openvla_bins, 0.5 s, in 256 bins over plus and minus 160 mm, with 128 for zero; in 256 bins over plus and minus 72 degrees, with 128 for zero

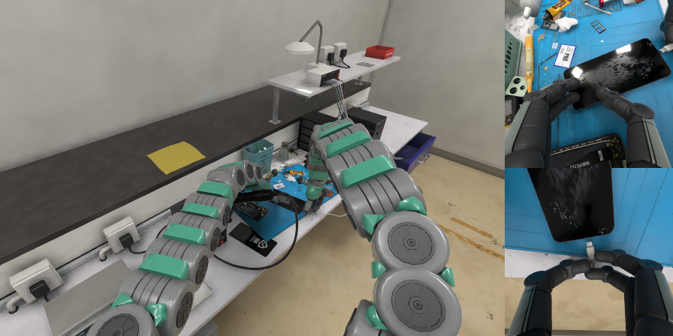R 234 170 1038, 0 81 58, 65 -44 62, 0, tips 0 -6 129, 12 15 133, -12 1 127. L 85 112 1085, 43 37 83, 56 61 -56, 23, tips 0 19 144, 12 -21 147, -12 -21 146. Camera 748, 0 -82 -58

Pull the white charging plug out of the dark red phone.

147 107 153 128 128 128 0 128 126 130 128 129 129 128 130 129 128 128 128 128 128 128 54 128 128 128 128 128 128 128 128 128
